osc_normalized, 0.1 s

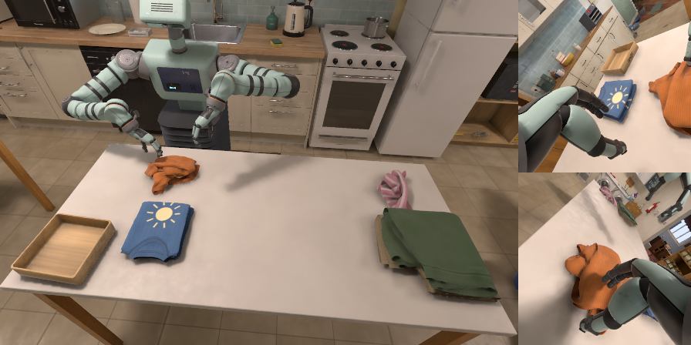R 452 -47 894, 2 6 -100, 36 93 7, 62, tips 12 2 105, 18 76 105, 3 77 105. L 517 198 1033, 8 -4 -100, -86 50 -9, 50, tips 12 -8 105, 18 -71 106, 3 -71 105. Base. Camera 1262 443 1610, -72 -4 -70, -8 100 2

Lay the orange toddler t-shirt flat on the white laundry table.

[-0.006, 0.000, -0.019, 0.000, 0.000, 0.000, -0.37, 0.000, 0.044, 0.000, 0.000, -0.031, 0.000, 0.000, -0.020, 0.000, 0.000, 0.000, 0.000, 0.000, 0.000, 0.000, -0.25, 0.000, 0.000, 0.000, 0.000, 0.000, 0.000, 0.000, 0.000, 0.000, 0.000, 0.000, 0.000]
